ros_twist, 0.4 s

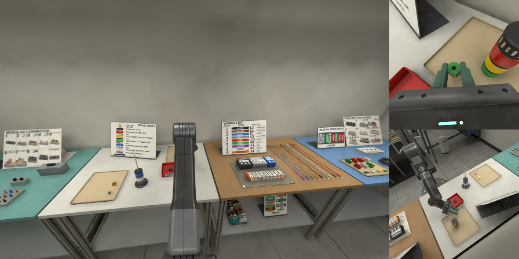R 827 32 865, 57 51 -64, 67 -74 0, 24. Camera -75 -11 1529, 89 -11 -44, -12 -99 0

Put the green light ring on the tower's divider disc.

twist: {linear: {x: -0.109, y: 0.124, z: 0.176}, angular: {x: -0.01, y: -0.01, z: 0.35}}
gripper: {position: 0.000}
